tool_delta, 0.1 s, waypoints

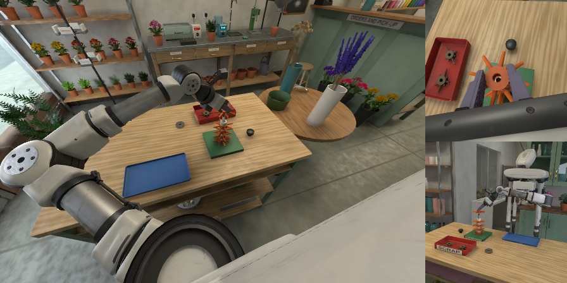R 49 341 488, 55 71 44, 63 0 -77, 34. Base. Camera 563, 0 75 66, 100 0 0

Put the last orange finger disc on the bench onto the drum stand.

R488500513500500500467 B500500500
